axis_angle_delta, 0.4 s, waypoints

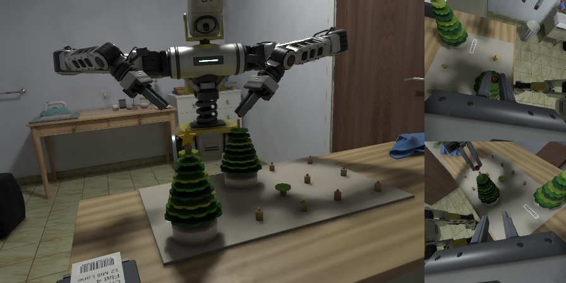R 403 -188 276, 19 68 -71, 97 -26 0, 29. L 423 43 238, 12 -69 -71, -98 -18 0, 18. Base. Camera 1312 -174 377, -96 13 -24, 15 99 -6

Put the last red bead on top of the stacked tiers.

right position: 0.0 0.0 0.0
left position: 0.2 -0.9 -1.7; rotation: -0.91 0.42 0.03 0.4; gripper: 1.2
base: 0.0 0.0 0.0
